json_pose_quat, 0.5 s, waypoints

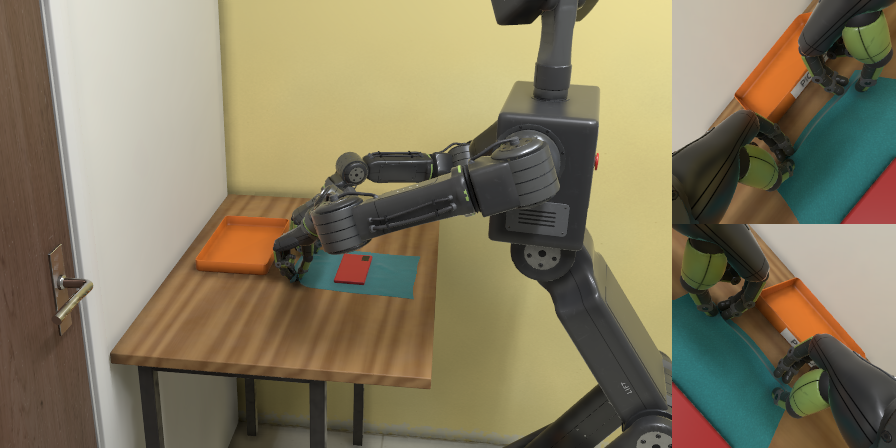R 553 -183 14, 0 1 -100, 90 43 1, 11, tips 14 33 124, 23 59 125, 6 59 125, -10 40 66, -21 39 59. L 537 -46 13, 0 -1 -100, -98 20 0, 2, tips 15 -39 122, 23 -56 124, 6 -56 124, -10 -40 65, -21 -39 58. Base. Camera -39 1510 821, 27 -88 -38, -95 -30 0
{"right": {"position": [0.553, -0.183, 0.014], "rotation": [0.002, -0.535, -0.845, -0.005], "gripper": 0.011, "thumb": [0.014, 0.033, 0.124], "index": [0.023, 0.059, 0.125], "middle": [0.006, 0.059, 0.125], "ring": [-0.010, 0.040, 0.066], "little": [-0.021, 0.039, 0.059]}, "left": {"position": [0.537, -0.046, 0.013], "rotation": [0.002, 0.633, -0.774, 0.003], "gripper": 0.002, "thumb": [0.015, -0.039, 0.122], "index": [0.023, -0.056, 0.124], "middle": [0.006, -0.056, 0.124], "ring": [-0.010, -0.040, 0.065], "little": [-0.021, -0.039, 0.058]}, "base": [0.000, 0.000, 0.000]}

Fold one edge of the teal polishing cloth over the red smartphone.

{"right": {"position": [0.546, -0.182, 0.008], "rotation": [0.001, -0.536, -0.844, -0.004], "gripper": 0.000, "thumb": [0.016, 0.048, 0.119], "index": [0.022, 0.052, 0.123], "middle": [0.006, 0.051, 0.122], "ring": [-0.010, 0.040, 0.061], "little": [-0.020, 0.040, 0.055]}, "left": {"position": [0.530, -0.047, 0.008], "rotation": [0.002, 0.634, -0.773, 0.000], "gripper": 0.000, "thumb": [0.017, -0.049, 0.118], "index": [0.022, -0.051, 0.122], "middle": [0.005, -0.051, 0.122], "ring": [-0.010, -0.040, 0.059], "little": [-0.020, -0.040, 0.055]}}
